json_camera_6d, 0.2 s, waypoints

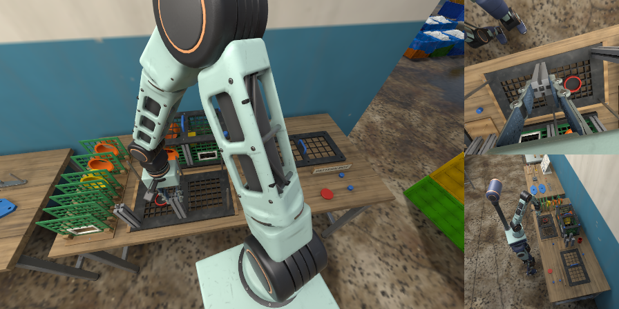R -215 160 671, 0 65 76, -99 13 -11, 31. Base. Head -20 50. Camera 818, 0 -64 -77
{"arm": {"position": [-0.215, 0.160, 0.671], "rotation": [0.169, 0.752, -0.638, -0.986, 0.127, -0.112], "gripper": 0.031}, "base": [0.000, 0.000, 0.000], "head": [-0.349, 0.874]}

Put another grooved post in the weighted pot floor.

{"arm": {"position": [-0.215, 0.172, 0.686], "rotation": [0.169, 0.754, -0.635, -0.986, 0.125, -0.114], "gripper": 0.017}, "base": [0.000, 0.000, 0.000], "head": [-0.348, 0.874]}
